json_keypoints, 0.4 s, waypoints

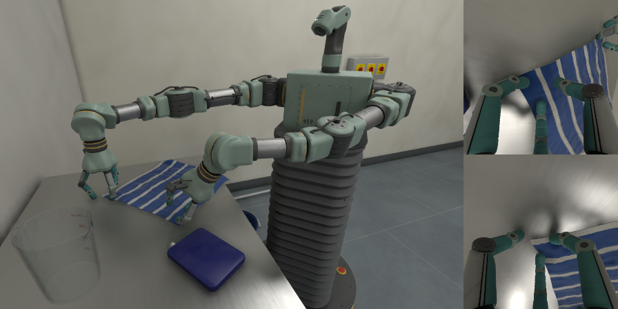R 584 -561 15, 0 1 -100, -68 73 1, 43, tips 0 -39 147, 22 12 146, -23 12 146. L 566 -297 22, 9 -56 -82, 12 -81 57, 45, tips 0 32 146, 26 -14 146, -27 -14 146. Camera 1023 76 446, -83 -39 -41, -42 91 0
{"right": {"points": [584.4, -561.5, 134.8, 605.9, -583.8, 14.6, 562.6, -537.6, 15.0], "thumb": [0.0, -38.7, 146.7], "index": [21.8, 11.8, 146.1], "middle": [-22.6, 11.9, 146.2]}, "left": {"points": [555.5, -229.7, 120.6, 569.7, -323.9, 40.8, 561.9, -271.0, 3.5], "thumb": [0.0, 31.5, 146.2], "index": [26.4, -14.3, 146.0], "middle": [-26.7, -14.3, 146.2]}}

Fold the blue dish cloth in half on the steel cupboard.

{"right": {"points": [582.5, -558.6, 132.0, 599.0, -576.0, 11.9, 565.3, -540.1, 12.1], "thumb": [0.0, -30.1, 146.7], "index": [15.4, 8.6, 146.3], "middle": [-15.6, 8.6, 146.4]}, "left": {"points": [551.6, -229.5, 115.4, 564.9, -318.3, 31.7, 558.6, -276.1, 2.0], "thumb": [0.0, 24.5, 147.2], "index": [20.2, -11.3, 146.7], "middle": [-19.5, -11.4, 146.9]}}
